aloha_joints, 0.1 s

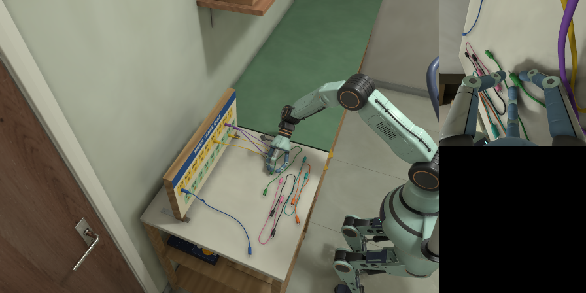R joints 15 43 88 -123 -68 -140, 516 44 21, 3 76 -64, -2 -64 -76, 27, tips 0 -22 147, 18 11 147, -18 11 146. Torso joints 193. Base. Camera 259 963 1198, 33 -59 -73, -90 -43 -6
[0.263, 0.754, 1.542, -2.152, -1.189, -2.444, 0.19, 0.000, -0.022, 0.147, 0.018, 0.011, 0.147, -0.018, 0.011, 0.146, 0.193, 0.000, 0.000, 0.000]

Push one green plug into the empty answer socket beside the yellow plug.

[0.258, 0.763, 1.530, -2.154, -1.189, -2.436, 0.24, 0.000, -0.022, 0.147, 0.018, 0.017, 0.147, -0.023, 0.017, 0.148, 0.193, 0.000, 0.000, 0.000]
